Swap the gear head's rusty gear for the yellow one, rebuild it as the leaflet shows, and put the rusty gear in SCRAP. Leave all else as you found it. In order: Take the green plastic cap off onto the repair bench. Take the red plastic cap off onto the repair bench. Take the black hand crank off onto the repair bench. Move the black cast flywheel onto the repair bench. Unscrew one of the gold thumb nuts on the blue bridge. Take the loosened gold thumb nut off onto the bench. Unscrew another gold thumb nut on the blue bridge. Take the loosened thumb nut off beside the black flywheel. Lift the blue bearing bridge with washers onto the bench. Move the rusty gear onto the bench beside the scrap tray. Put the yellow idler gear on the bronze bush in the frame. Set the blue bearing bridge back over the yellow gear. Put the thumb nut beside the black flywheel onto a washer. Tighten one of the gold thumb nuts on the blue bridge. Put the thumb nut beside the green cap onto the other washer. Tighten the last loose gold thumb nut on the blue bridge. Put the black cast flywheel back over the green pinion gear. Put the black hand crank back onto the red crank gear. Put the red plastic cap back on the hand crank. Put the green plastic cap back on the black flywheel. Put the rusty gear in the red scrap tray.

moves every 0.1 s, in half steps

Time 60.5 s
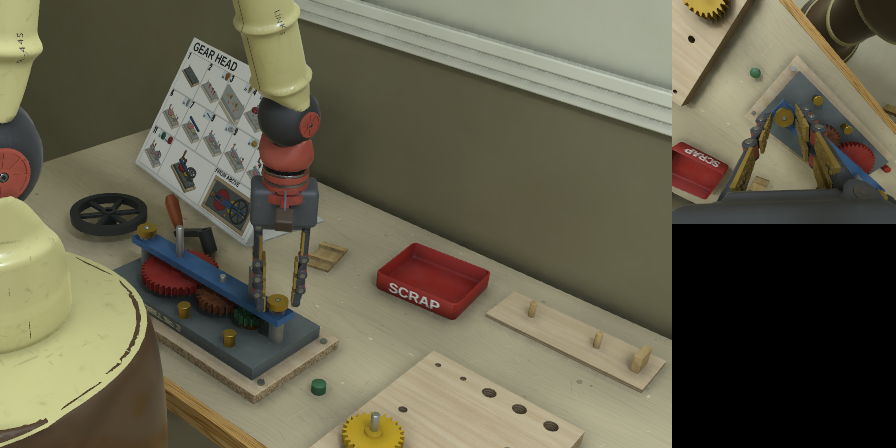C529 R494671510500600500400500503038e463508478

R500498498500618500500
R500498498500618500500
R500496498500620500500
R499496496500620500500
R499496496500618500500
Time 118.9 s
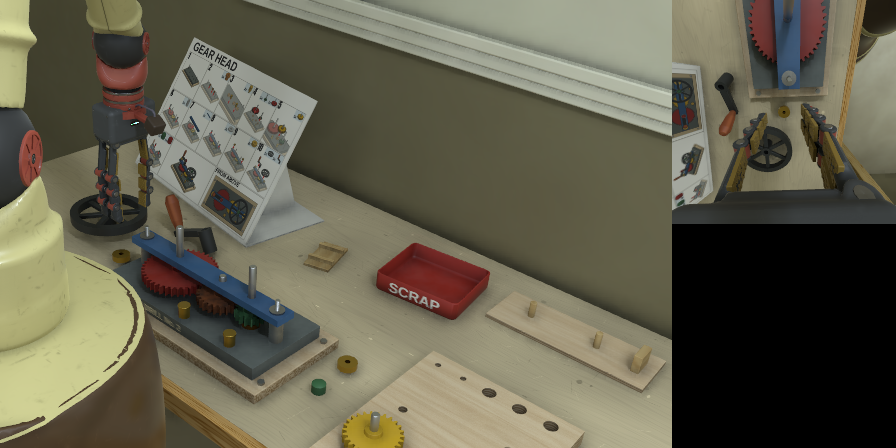C529 R429667568500600501436501423055e425514505

R568438436
R575450430
R578462425
R579474423
R581488420
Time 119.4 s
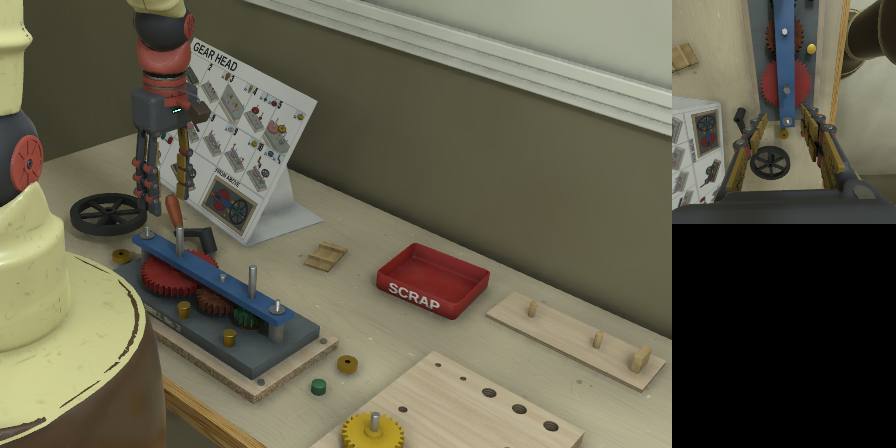C529 R449655550500600501436501423055e434503489

R579504421
R569528431
R555550445
R535564463
R518562482
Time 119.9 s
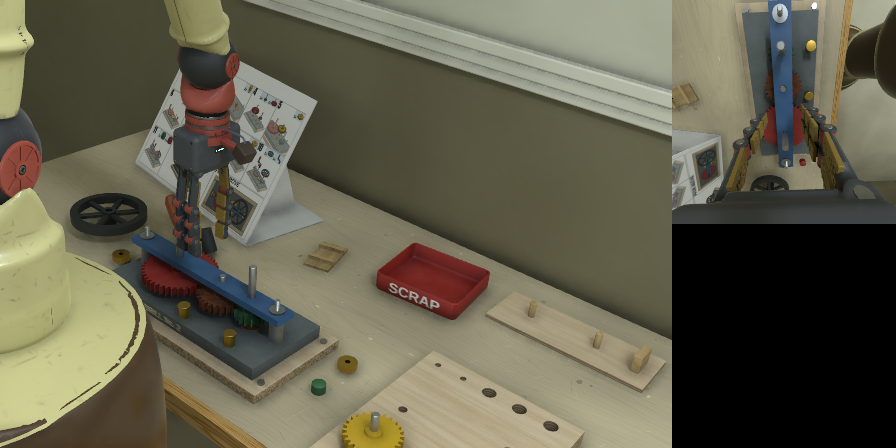C529 R465665534500600500436500423055e444505487

R508554490
R503542493
R499526494
R499514496
hold
